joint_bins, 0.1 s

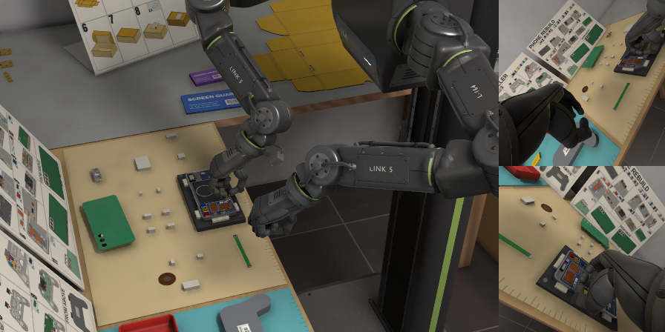R joints 82 4 -125 107 37 -80 128, 410 36 33, 0 0 -100, 99 -10 0, 0, tips 15 29 90, 16 46 92, 5 36 62, -8 34 55, -18 33 50. L joints 96 86 -123 134 43 -40 46, 396 272 127, 0 -1 -100, -92 38 0, 1, tips 14 -29 91, 15 -49 92, 6 -36 62, -8 -34 55, -18 -33 49. Torso joints 817. Base. Camera 749 1248 1084, -24 -75 -61, -95 31 0

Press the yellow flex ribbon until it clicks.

128 128 128 128 128 128 128 0 128 129 128 128 128 128 128 128 128 128 128 128 128 128 128 128 128 128 128 128 128 128 2 128 128 128 128 128 128 128 128 128 128 128 128 128 128 128 128 128 128 128
